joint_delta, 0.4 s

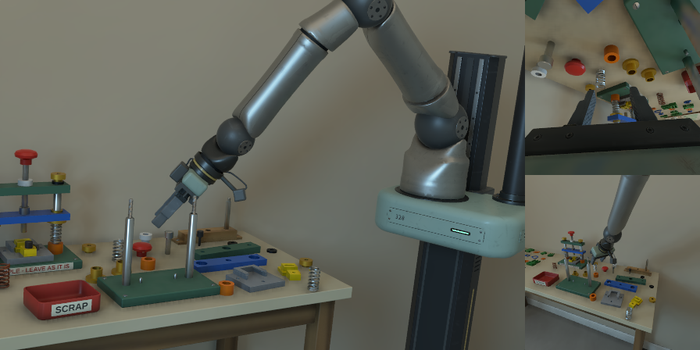R joints 9 46 -27 109 -14 -7 43, 542 -359 910, 38 -49 -79, 79 61 -1, 50. Torso joints 579. Base. Camera 1640 654 1304, -80 -56 -19, -59 80 9

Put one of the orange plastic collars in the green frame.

R483599477465550439515500 B500500500
